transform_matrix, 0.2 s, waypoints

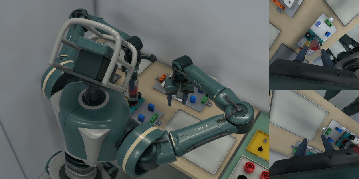R 379 -88 164, -1 0 -100, -78 62 0, 49. L 318 111 177, 1 -1 -100, -78 -63 0, 47. Base. Camera -390 -606 1192, 49 49 -72, 71 -70 1
right matrix: -0.621 -0.783 -0.006 0.379 -0.783 0.622 -0.004 -0.088 0.006 0.002 -1.000 0.164; gripper: 0.049
left matrix: 0.631 -0.776 0.005 0.318 -0.776 -0.631 -0.008 0.111 0.009 0.001 -1.000 0.177; gripper: 0.047
base: 0.000 0.000 0.000

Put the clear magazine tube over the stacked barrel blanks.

right matrix: -0.621 -0.783 -0.006 0.379 -0.783 0.621 -0.004 -0.087 0.006 0.002 -1.000 0.164
left matrix: 0.631 -0.776 0.005 0.318 -0.776 -0.631 -0.008 0.111 0.009 0.001 -1.000 0.171; gripper: 0.041
